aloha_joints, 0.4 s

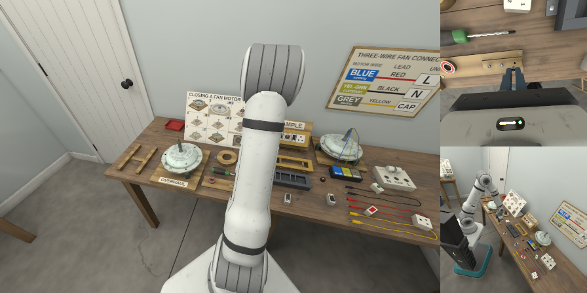R joints 47 23 136 2 21 0, 306 -263 36, 1 1 -100, -76 -65 -1, 8. Torso joints 466. Base. Head -35 43. Camera -8 102 706, 60 -42 -68, -57 -82 0
[0.825, 0.404, 2.372, 0.030, 0.365, 0.005, 0.07, 0.466, 0.000, 0.000, 0.000, -0.607, 0.744]

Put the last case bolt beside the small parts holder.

[0.829, 0.414, 2.375, 0.007, 0.350, 0.014, 0.00, 0.466, 0.000, 0.000, 0.000, -0.607, 0.744]
